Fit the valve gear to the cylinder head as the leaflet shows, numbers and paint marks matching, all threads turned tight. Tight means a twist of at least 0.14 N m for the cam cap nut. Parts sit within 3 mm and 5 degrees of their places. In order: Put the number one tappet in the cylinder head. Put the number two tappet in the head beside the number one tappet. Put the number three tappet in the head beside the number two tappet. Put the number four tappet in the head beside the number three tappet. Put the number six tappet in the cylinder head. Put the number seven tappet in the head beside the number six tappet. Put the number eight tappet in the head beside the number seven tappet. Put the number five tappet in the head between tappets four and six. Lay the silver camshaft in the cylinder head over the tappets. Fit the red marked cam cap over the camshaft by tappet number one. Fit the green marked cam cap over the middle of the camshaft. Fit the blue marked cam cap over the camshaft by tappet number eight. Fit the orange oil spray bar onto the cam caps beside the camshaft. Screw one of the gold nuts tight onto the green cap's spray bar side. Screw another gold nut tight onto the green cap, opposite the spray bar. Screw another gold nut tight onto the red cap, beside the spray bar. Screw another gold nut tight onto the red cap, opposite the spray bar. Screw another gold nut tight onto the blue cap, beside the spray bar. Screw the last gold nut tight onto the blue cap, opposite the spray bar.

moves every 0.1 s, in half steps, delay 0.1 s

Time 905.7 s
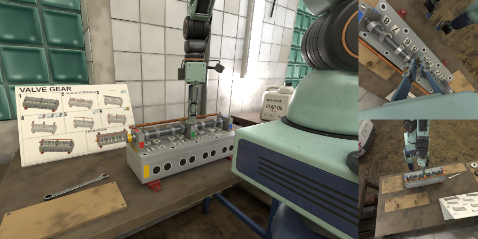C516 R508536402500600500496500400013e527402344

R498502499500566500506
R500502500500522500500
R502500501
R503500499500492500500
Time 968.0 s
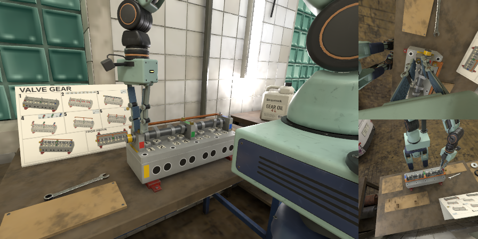C516 R469536376500600500409500541019e529404356

R500498500500386500500
R500500500500392500489
R500500500500432500500
hold
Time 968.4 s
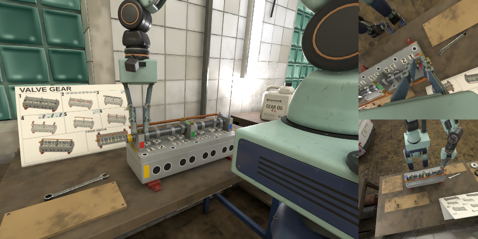C516 R469536376500600500409500458018e532405362

R500500500
R500500500500508500500
R500500500498548499500
R500500500500592500500
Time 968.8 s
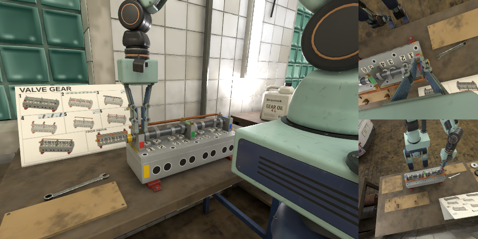C516 R469536376500600500413500451013e532406362

R500500500500614500500
R500500500500616500500
R500500500500614500500e483496467
R500500500500614500500
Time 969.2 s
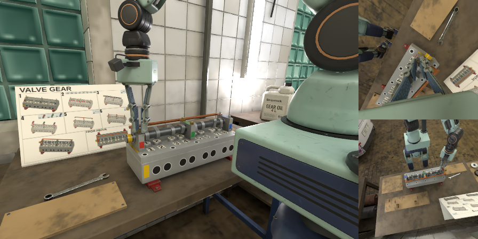C516 R469536376500600500403500526013e530405357

R501500498501616498500
R501500498501616498500
R501500498500616500500
R501500498500616500500
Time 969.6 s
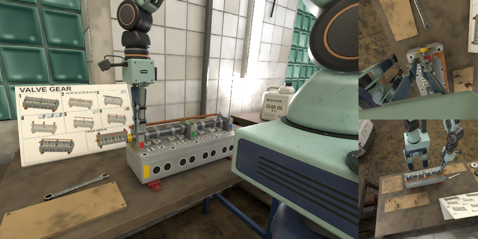C516 R469536376500600500457500590013e526404351

R501500498498614499500
R501500498498616499500
R501500498500616500500
R501500498500616500500
